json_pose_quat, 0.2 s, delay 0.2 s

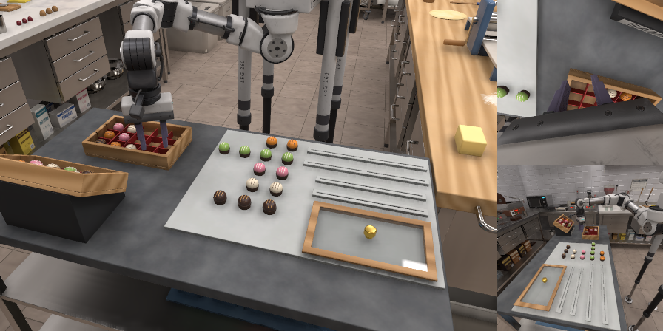R 741 -140 86, -1 -1 -100, 56 -83 0, 41. Base. Camera 1403 371 603, -75 -30 -59, -37 93 0
{"arm": {"position": [0.741, -0.140, 0.086], "rotation": [0.002, 0.956, 0.293, -0.008], "gripper": 0.041}, "base": [0.000, 0.000, 0.000]}

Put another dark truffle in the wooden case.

{"arm": {"position": [0.768, -0.044, 0.087], "rotation": [0.001, 0.853, 0.521, -0.007]}}
